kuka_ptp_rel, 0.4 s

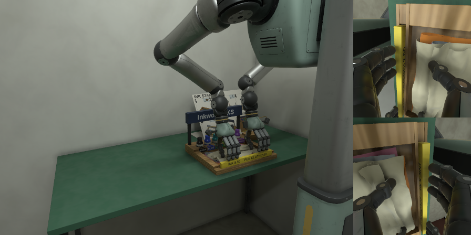R joints 72 21 -122 101 -58 -6 -12, 301 -100 62, -29 0 -96, -96 0 29, 56, tips 0 -38 145, 23 36 147, 0 36 147, -23 35 147. L joints 71 17 -120 98 -60 -7 -10, 301 73 59, -29 0 -96, 96 -1 -29, 56, tips 0 38 145, 23 -36 146, 0 -36 147, -23 -36 147. Torso joints 920. Base. Camera -445 653 490, 88 -40 -26, -42 -91 -3

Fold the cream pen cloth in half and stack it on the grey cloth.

R: PTP_REL {A1 -0.51, A2 0.37, A3 -0.15, A4 1.88, A5 0.04, A6 -1.51, A7 1.21}
R: GRIP(55.9)
L: PTP_REL {A1 0.05, A2 0.18, A3 -0.64, A4 1.91, A5 0.51, A6 -1.00, A7 1.50}
L: GRIP(56.4)
